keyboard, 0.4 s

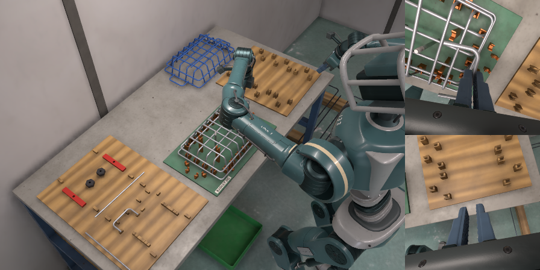R 463 1105 1276, -40 87 31, 61 0 79, 14. L 122 1133 1143, 0 100 -1, 45 1 89, 5. Base. Camera 1290, -2 77 64, 100 3 0

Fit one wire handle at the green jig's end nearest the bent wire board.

L> d42 f49 w40 e10 x5
